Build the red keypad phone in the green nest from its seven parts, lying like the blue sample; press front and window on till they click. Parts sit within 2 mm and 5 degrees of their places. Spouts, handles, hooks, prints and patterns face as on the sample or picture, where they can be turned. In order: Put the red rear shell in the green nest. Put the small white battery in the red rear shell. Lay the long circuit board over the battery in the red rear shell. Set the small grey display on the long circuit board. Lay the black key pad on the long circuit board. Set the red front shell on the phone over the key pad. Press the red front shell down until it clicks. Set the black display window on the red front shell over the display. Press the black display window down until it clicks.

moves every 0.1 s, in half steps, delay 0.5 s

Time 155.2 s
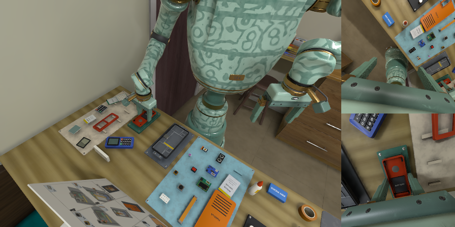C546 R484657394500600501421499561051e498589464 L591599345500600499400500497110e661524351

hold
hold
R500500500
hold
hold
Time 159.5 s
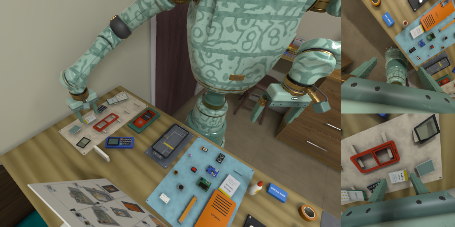C546 R420657389500600500432500426062e457573445 L591599345500600499400500497110e661524351

hold
R500498502500500500485
hold
hold
hold
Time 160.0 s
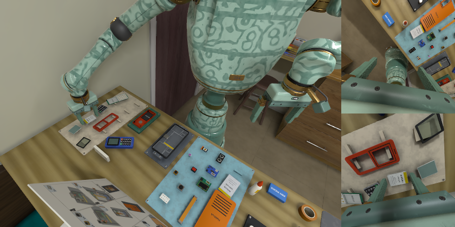C546 R420660389500600500433500426062e457575444 L591599345500600499400500497110e661524351

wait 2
R500490500
R502476500
R512462502
R526456504
R553466508500498500500e510488540
R583482513500496500500e523498546
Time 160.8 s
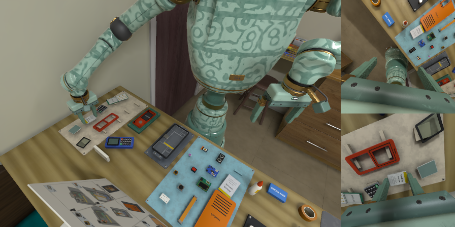C546 R420659389500600500433500426049e457575444 L591599345500600499400500497110e661524351

R597494513500496500500e528504543
R599500513502496500500e529506537
R597502513500496500500
R597502513500496498500
R599500513500496498500
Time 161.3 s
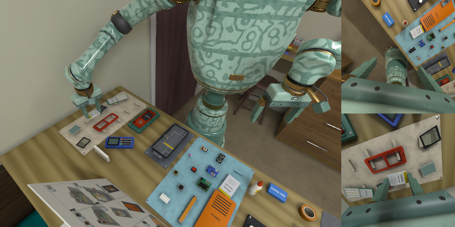C546 R428651390499600500433500426049e457571451 L591599345500600499400500497110e661524351

R599500513e535514523
R599500513500496500500e541518522
R597500513e540518518
R587500511500496498500e536516514
R573504509
